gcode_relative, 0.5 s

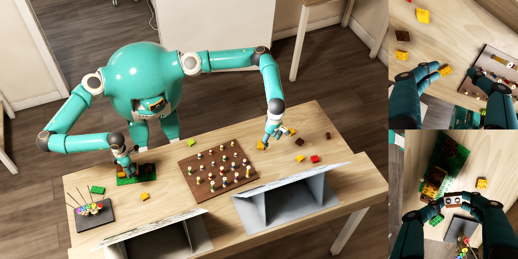R 429 -173 881, 1 1 -100, 91 41 1, 25, tips 0 -22 145, 12 20 146, -12 21 146. L 483 492 909, 0 0 -100, 48 -88 0, 52, tips 0 35 146, 12 -34 147, -12 -34 147. Base. Camera 1414 -35 2362, -60 11 -79, 26 96 -6

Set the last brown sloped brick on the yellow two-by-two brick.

T1 G91 G1 X-25.2 Y-2.0 Z4.3 A0.0 B-0.2 C-20.5 S10.6
T2 G91 G1 X0.0 Y0.0 Z0.0 A0.0 B0.0 C0.0 S51.8
